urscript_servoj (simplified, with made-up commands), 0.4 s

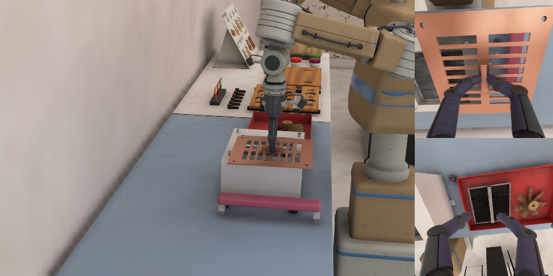R joints 111 41 -117 115 -72 9 -99, 359 -289 955, 0 0 -100, -17 -99 0, 48, tips 0 -33 146, 0 32 146. L joints 107 13 -109 114 -70 9 100, 323 126 951, -1 1 -100, 0 100 1, 5, tips 0 12 145, 0 -10 146. Torso joints 534. Base. Camera 226 1775 1576, 16 -93 -35, -99 -17 0
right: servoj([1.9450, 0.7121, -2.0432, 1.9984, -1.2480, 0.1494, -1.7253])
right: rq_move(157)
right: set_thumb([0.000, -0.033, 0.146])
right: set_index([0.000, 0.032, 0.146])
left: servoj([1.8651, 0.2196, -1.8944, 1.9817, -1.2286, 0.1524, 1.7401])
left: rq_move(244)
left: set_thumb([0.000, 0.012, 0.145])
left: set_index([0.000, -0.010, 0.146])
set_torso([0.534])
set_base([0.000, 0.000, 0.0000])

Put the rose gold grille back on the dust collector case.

right: servoj([1.9436, 0.7125, -2.0434, 1.9983, -1.2467, 0.1485, -1.7258])
right: set_thumb([0.000, -0.034, 0.146])
right: set_index([0.000, 0.033, 0.146])
left: servoj([1.8423, -0.0836, -1.8808, 1.6162, -1.2267, 0.2398, 1.6981])
left: rq_move(255)
left: set_thumb([0.000, -0.012, 0.132])
left: set_index([0.000, 0.025, 0.123])
set_base([0.000, 0.000, -0.0002])
